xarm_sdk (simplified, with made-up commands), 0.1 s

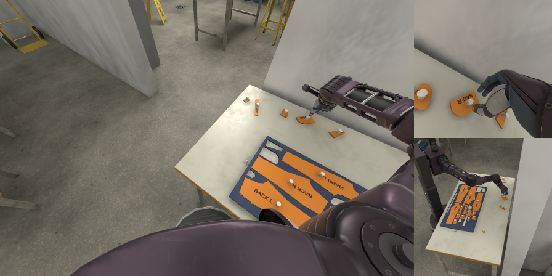R 485 -532 864, 0 0 -100, 51 -86 0, 24, tips 13 21 105, 20 57 106, 5 57 105, -8 34 55, -17 33 50. Base. Camera 119 -13 1344, 53 -7 -85, -14 -99 0
arm.set_servo_cartesian([485.1, -531.7, 864.5, -180.0, 0.1, 30.9])
arm.set_gripper_position(251)
arm.move_thumb(12.7, 20.9, 104.9)
arm.move_index(20.2, 57.4, 105.9)
arm.move_middle(5.1, 57.1, 105.5)
arm.move_ring(-8.0, 33.7, 55.1)
arm.move_little(-17.5, 33.1, 50.2)
base.move(0.0, 0.0, 0.0)

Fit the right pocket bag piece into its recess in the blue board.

arm.set_servo_cartesian([485.1, -531.6, 862.3, -180.0, 0.1, 30.9])
arm.set_gripper_position(253)
arm.move_thumb(12.7, 20.6, 104.9)
arm.move_index(20.1, 57.8, 105.8)
arm.move_middle(5.1, 57.3, 105.5)
arm.move_ring(-8.1, 34.2, 54.9)
arm.move_little(-17.8, 33.1, 49.9)
